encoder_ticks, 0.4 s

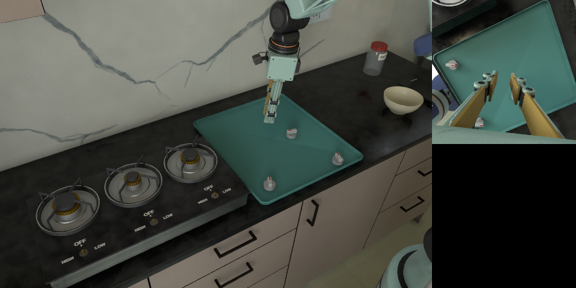R joints -3 21 113 5 43 -57, 694 54 1006, 5 6 -100, 84 -54 1, 35. Torso joints 21. Camera -103 714 1737, 66 -37 -65, -50 -87 -1
2014,2290,3331,2101,2535,1394,35,21

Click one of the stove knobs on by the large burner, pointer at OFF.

2073,2317,3318,2056,2553,1192,35,21
